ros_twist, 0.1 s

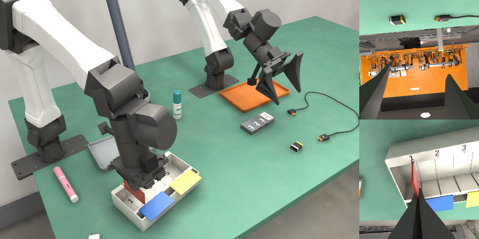R 343 -205 71, 23 3 -97, -17 99 -1, 1. L 351 302 113, 90 -3 -44, 16 95 27, 75. Camera 746 -393 598, -62 48 -62, 61 79 1

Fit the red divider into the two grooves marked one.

right_twist: {linear: {x: -0.001, y: 0.000, z: -0.005}, angular: {x: 0.00, y: 0.00, z: 0.00}}
right_gripper: {position: 0.000}
left_twist: {linear: {x: 0.000, y: 0.000, z: 0.000}, angular: {x: 0.00, y: 0.00, z: 0.00}}
left_gripper: {position: 0.075}
